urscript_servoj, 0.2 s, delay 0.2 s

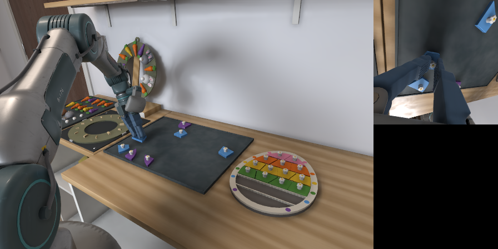R joints -78 60 62 -16 71 -134, 231 633 38, 21 -26 -94, 59 -73 34, 12. Torso joints 150. Base. Camera 226 -283 496, 19 88 -43, 97 -24 -7
servoj([-1.3625, 1.0545, 1.0806, -0.2817, 1.2393, -2.3323])
rq_move(220)
set_torso([0.150])
set_base([0.000, 0.000, 0.0000])

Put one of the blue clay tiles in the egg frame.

servoj([-1.2595, 0.9577, 1.2103, -0.2278, 1.2562, -2.0881])
rq_move(231)
set_base([0.000, 0.000, -0.0001])
